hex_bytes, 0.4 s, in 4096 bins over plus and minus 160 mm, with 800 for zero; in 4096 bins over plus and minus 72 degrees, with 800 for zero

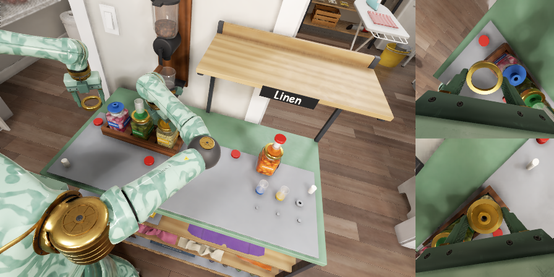R -95 650 631, 19 97 18, 70 0 -71, 73. L -389 612 676, 1 100 1, 95 -1 30, 73. Base. Camera 802, 8 75 65, 99 -11 0

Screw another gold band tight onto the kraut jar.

8077FD8037C27FE8E56C88008008008008008006C6800800800
